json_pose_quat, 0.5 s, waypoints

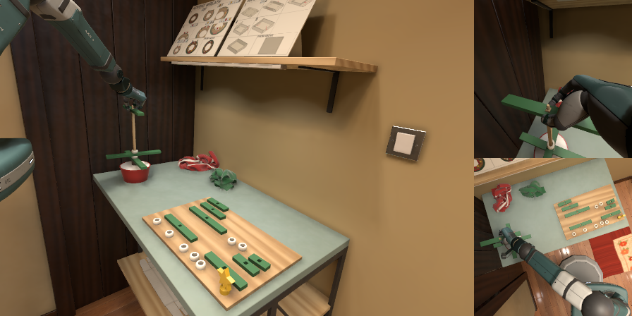R 396 598 344, -19 62 -76, 96 28 -2, 11, tips 15 28 124, 16 64 126, 7 45 63. Base. Camera 413 -659 520, 35 88 -30, 93 -35 8
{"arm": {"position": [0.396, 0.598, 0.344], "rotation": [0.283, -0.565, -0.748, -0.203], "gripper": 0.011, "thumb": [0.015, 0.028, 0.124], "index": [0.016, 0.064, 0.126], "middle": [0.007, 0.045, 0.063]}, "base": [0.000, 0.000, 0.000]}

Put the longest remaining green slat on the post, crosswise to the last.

{"arm": {"position": [0.397, 0.598, 0.230], "rotation": [0.283, -0.565, -0.748, -0.204], "gripper": 0.000, "thumb": [0.016, 0.041, 0.121], "index": [0.017, 0.053, 0.122]}}
